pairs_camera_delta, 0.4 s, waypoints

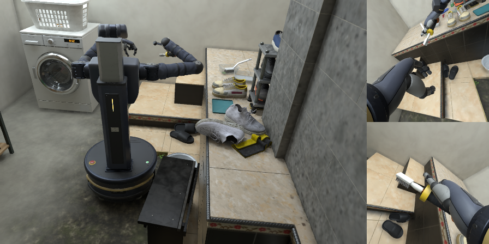R -96 -508 2196, 4 74 67, 35 -64 68, 0, tips 65 96 79, 22 51 88, 5 47 83, -12 44 78, -29 46 70. L -418 -542 2173, 13 89 45, -94 26 -24, 34, tips 15 -22 124, 24 -71 126, 7 -71 125, -10 -40 66, -21 -39 60. Base. Camera 1564, 6 -85 -53

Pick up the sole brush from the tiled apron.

R: position x=+0 y=+0 z=+0 thumb thumb_x=+0 thumb_y=-2 thumb_z=+1 index index_x=+0 index_y=-1 index_z=-3 middle middle_x=+0 middle_y=-1 middle_z=-6 ring ring_x=+0 ring_y=+0 ring_z=-4 little little_x=+0 little_y=+0 little_z=-1 | L: position x=+0 y=+0 z=+0 rotation rx=+0.0 ry=-0.2 rz=-0.2 grip=-1 thumb thumb_x=+0 thumb_y=-1 thumb_z=+0 index index_x=+0 index_y=+0 index_z=+0 middle middle_x=+0 middle_y=+0 middle_z=+0 ring ring_x=+0 ring_y=+0 ring_z=-1 little little_x=-1 little_y=-1 little_z=-1 | base forward=-6 left=+0 turn_left=-0.8
